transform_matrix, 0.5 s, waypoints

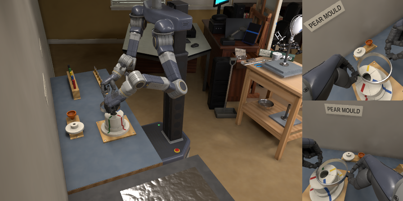R 451 293 142, 14 53 -84, 99 -15 7, 2, tips 15 34 123, 16 58 125, 7 45 63, -10 43 56, -22 41 51. L 471 437 144, 6 -19 -98, -99 13 -8, 2, tips 15 -36 124, 16 -59 125, 7 -45 63, -10 -43 56, -22 -42 51. Base. Camera 683 1518 885, -32 -79 -53, -93 38 -1
right matrix: 0.086 0.986 0.141 0.451 0.834 -0.148 0.531 0.293 0.544 0.072 -0.836 0.142; gripper: 0.002; thumb: 0.015 0.034 0.123; index: 0.016 0.058 0.125; middle: 0.007 0.045 0.063; ring: -0.010 0.043 0.056; little: -0.022 0.041 0.051
left matrix: -0.139 -0.989 0.058 0.471 -0.974 0.126 -0.189 0.437 0.179 -0.083 -0.980 0.144; gripper: 0.002; thumb: 0.015 -0.036 0.124; index: 0.016 -0.059 0.125; middle: 0.007 -0.045 0.063; ring: -0.010 -0.043 0.056; little: -0.022 -0.042 0.051
base: 0.000 0.000 0.000

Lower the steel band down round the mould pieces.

right matrix: -0.043 0.997 0.061 0.453 0.832 0.002 0.555 0.333 0.553 0.075 -0.830 0.134; gripper: 0.000; thumb: 0.017 0.047 0.119; index: 0.018 0.045 0.120; ring: -0.010 0.043 0.055; little: -0.021 0.041 0.051
left matrix: 0.015 -0.997 0.080 0.450 -0.984 -0.029 -0.175 0.478 0.176 -0.076 -0.981 0.135; gripper: 0.000; thumb: 0.016 -0.050 0.118; index: 0.018 -0.045 0.120; ring: -0.010 -0.044 0.055
